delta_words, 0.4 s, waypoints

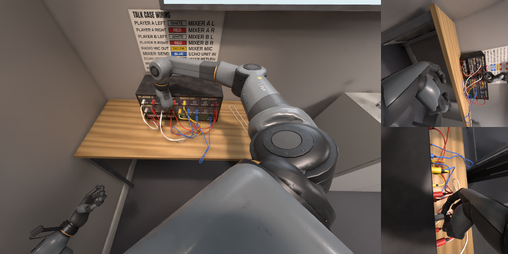R -153 481 527, -49 80 35, 52 59 -62, 0, tips 12 41 106, 24 53 111, 6 45 63, -14 43 57. L -380 619 117, 86 -19 47, 33 -49 -81, 12, tips 17 -26 108, 26 -66 109, 6 -44 75, -13 -40 67. Base. Head -35 52. Camera 1444, 0 79 62, 100 0 0

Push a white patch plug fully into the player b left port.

R right 2 down 3 near 2 tipaway 0 open 5t503487502i501513498m500499507r500498509 L down 1 away 3 tipaway 0 open 1t500500500i500499500m500500500r500500500 B500500500
